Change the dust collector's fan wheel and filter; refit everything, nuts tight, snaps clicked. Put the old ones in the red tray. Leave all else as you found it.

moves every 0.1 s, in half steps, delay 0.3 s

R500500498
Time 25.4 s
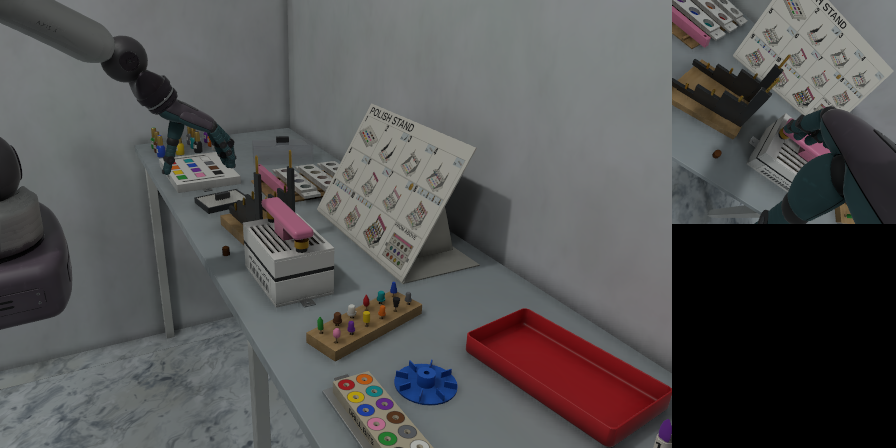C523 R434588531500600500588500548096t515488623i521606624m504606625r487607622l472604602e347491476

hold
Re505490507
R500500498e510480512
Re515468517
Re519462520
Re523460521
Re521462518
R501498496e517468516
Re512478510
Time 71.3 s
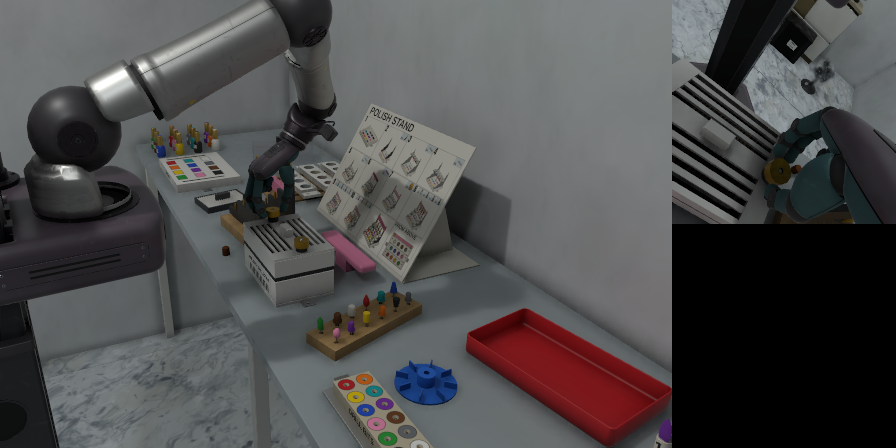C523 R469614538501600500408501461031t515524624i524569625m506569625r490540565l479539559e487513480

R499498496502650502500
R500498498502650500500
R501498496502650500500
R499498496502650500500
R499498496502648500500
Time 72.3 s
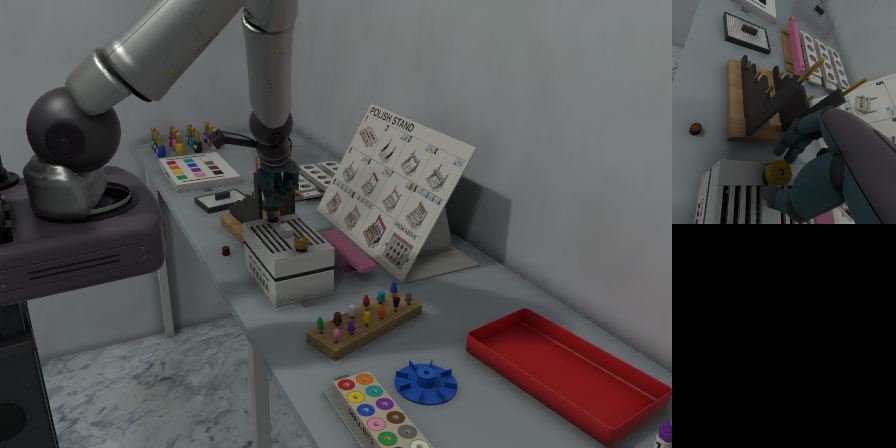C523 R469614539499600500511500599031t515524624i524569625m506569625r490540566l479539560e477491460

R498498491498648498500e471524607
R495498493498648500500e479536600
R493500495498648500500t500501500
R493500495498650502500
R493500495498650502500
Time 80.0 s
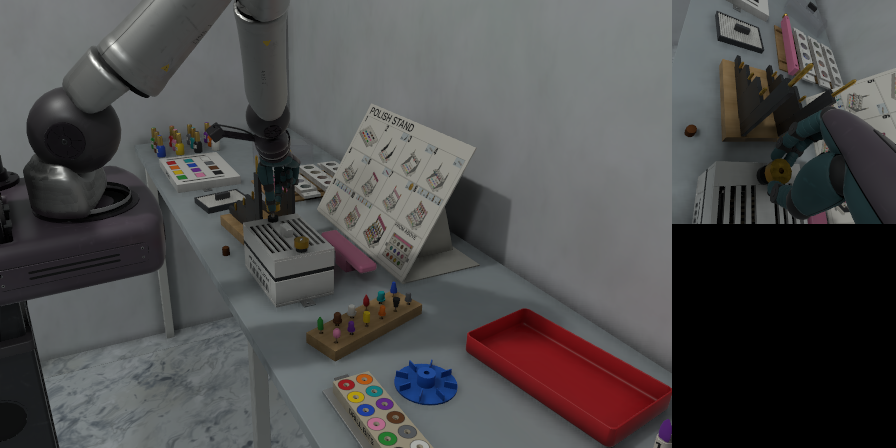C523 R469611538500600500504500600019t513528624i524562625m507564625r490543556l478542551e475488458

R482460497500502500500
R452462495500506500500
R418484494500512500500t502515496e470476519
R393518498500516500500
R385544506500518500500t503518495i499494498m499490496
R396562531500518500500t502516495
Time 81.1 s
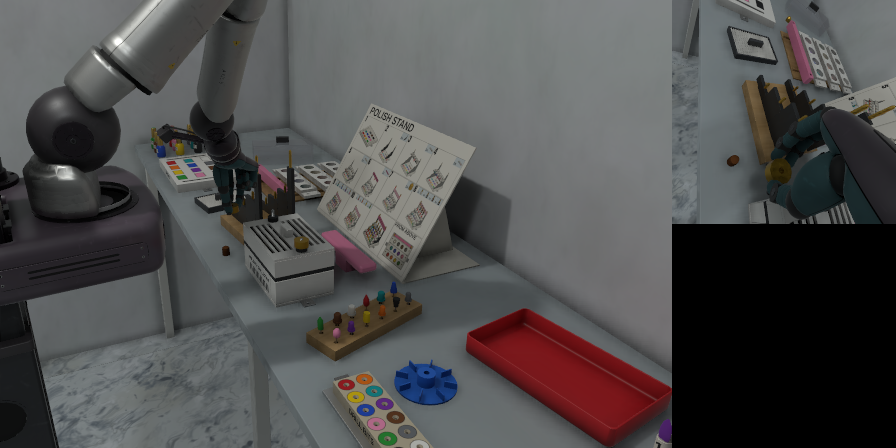C523 R446614542500600500517500598019t514529624i524562625m506564625r490543556l478542551e473490473

R486592520t502522493i498491497
R495576505
R498558500
R498542498t501514496i499494499m500491496
R498526498
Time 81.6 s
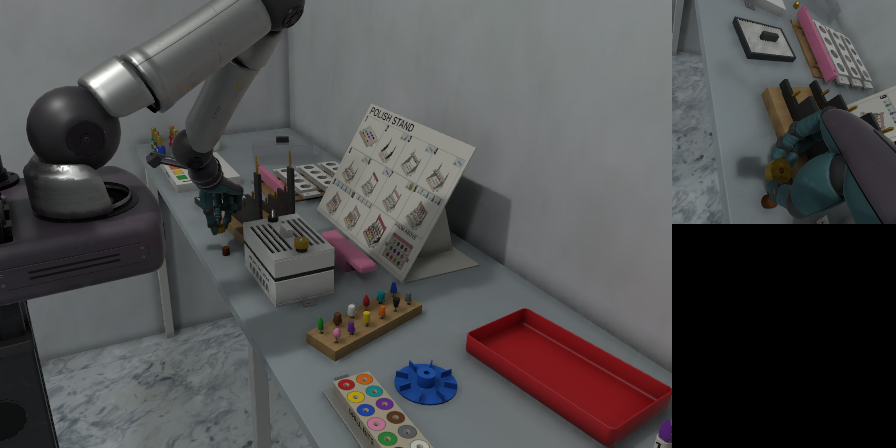C523 R437633555500600499526501597018t514529624i524562625m506563625r490543556l478542551e477511495

Rt500514496
hold
hold
hold
hold
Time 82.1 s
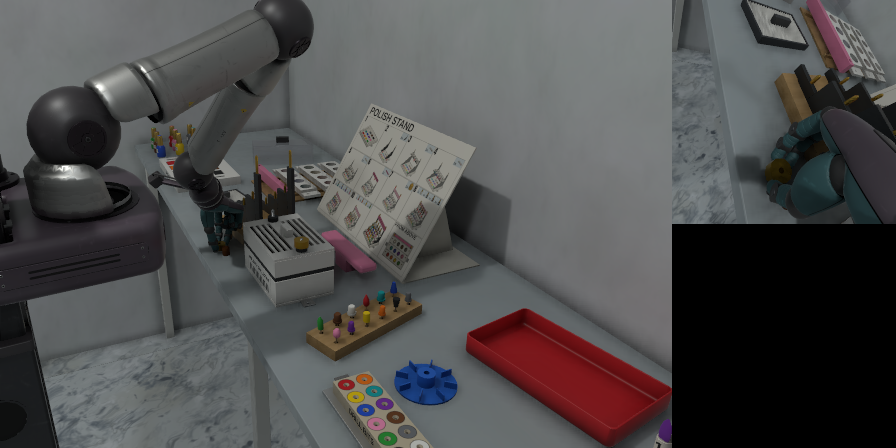C523 R437642555500600500526500597019t514529624i524562625m506564625r490543556l478542551e479521499

R500498498
hold
hold
Rt500508498i499497499m500495498
Rt499500500i500499500m500499500
Rt500498500i500502500m500502500
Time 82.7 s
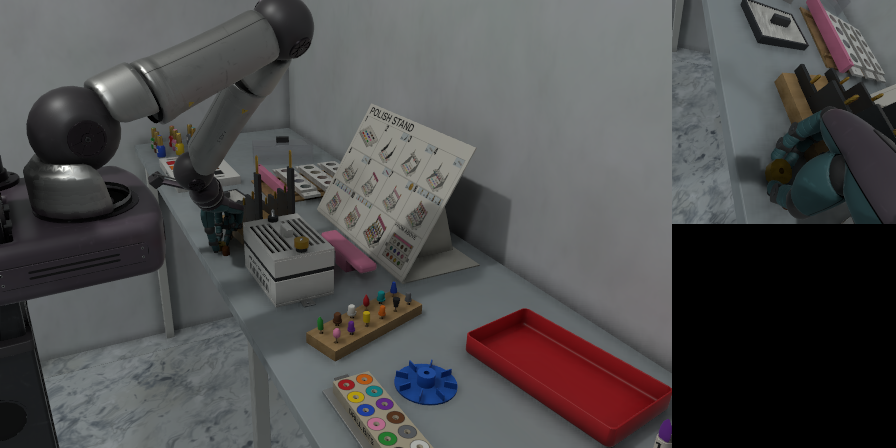C523 R437642555500600500526500597019t514529624i524562625m506564625r490543556l478542551e479521499

Rt500496500i500505500m500504500
Rt501494500i500510500m500507500r500499502l500499501
Rt501495500i500508500r500497503l501498505
Rt501498500r500499505l500499503
Rt501500500i500501500r500499503l501498506
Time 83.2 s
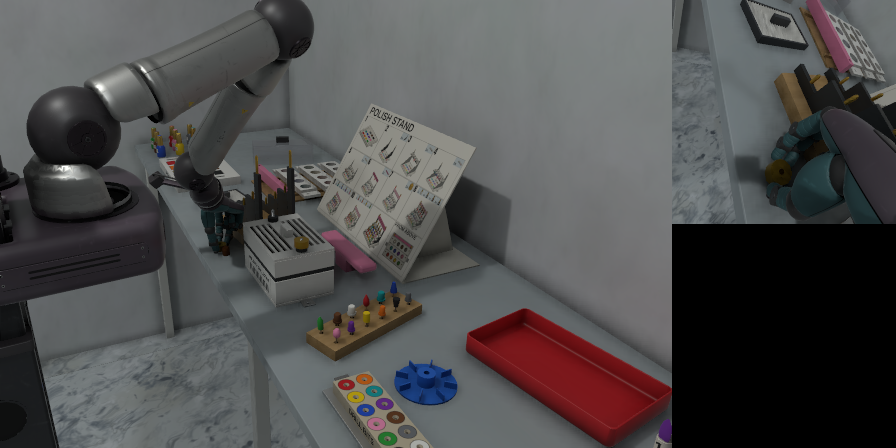C523 R437642555500600500526500597024t513526624i524564625m506566625r490543556l478542551e479521499

Rm501500500r500500502
Rr500501504
Rr500500504l500500502
hold
Rl500500501
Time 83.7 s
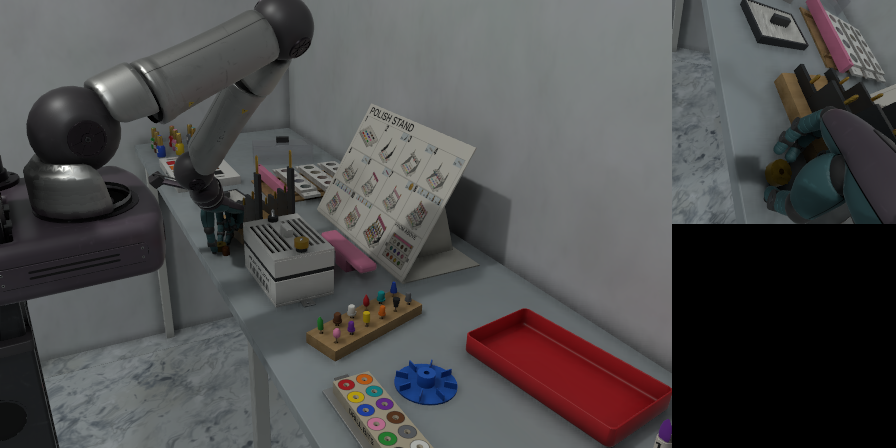C523 R437642555500600500526500597034t514522624i524572625m506571625r490541561l479539557e479521499

Rr500499501
R500496498r500499501
R501476496
R501448496500502500500r500500501
R503418494500504498500e477420473
R506398489500510500500
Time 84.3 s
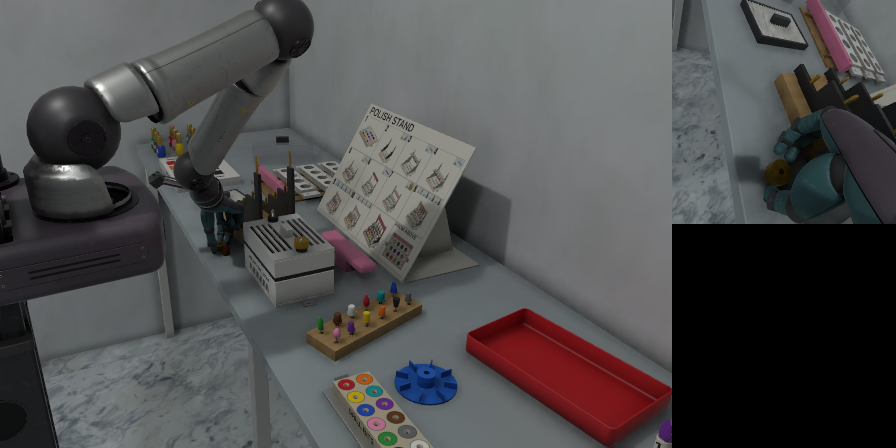C523 R437641555500600500526500597034t515522624i524571625m507571625r490540565l479539559e479521499

R519400477500522500500
R530410463500534500500
R537428454500544500500
R542442451500548500500
R544450449500550500500e477448459
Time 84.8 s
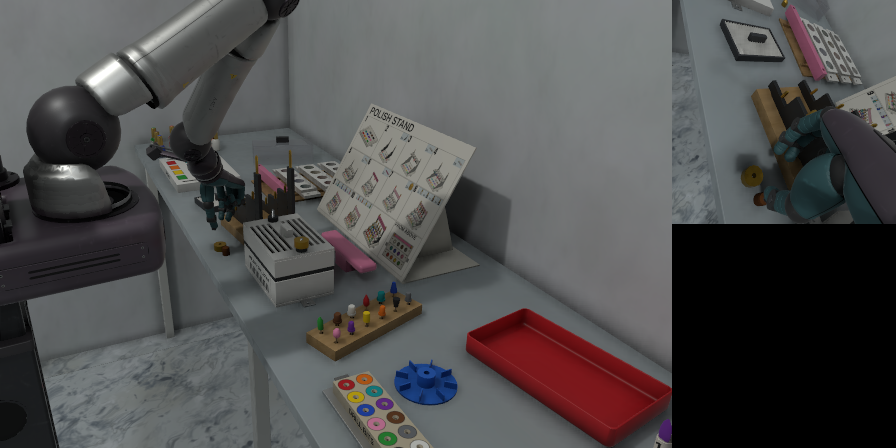C523 R439625554500600500533500594034t515522624i524571625m507571625r490540566l479539559e475505493

R544454449500550500500e479454459
R544458449500552500500e479458461
R544462449500550500500e476460465
R544468449500550500500e478466467
R544470449500550500500e477468469
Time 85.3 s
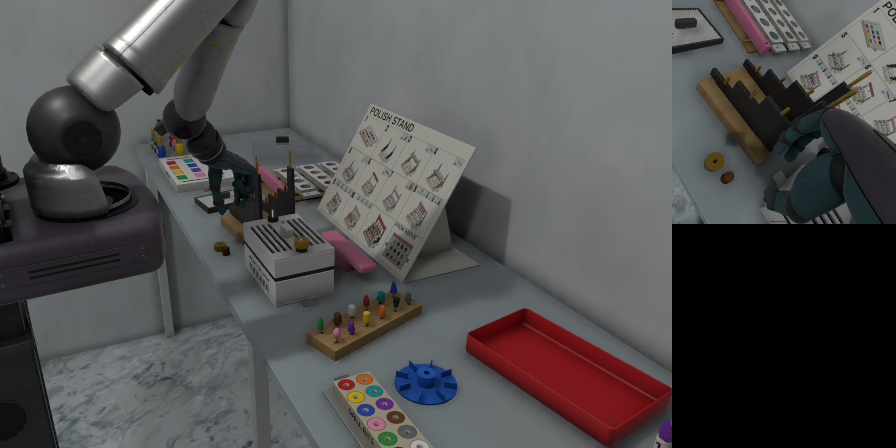C523 R448613544500600500563500578034t515522624i524571625m507571625r490540566l479539559e469492483

R542474449498550500500e481474474
R542478449498550500500
R544482449498550500500
R544486449500550498500
R544488449500550498500
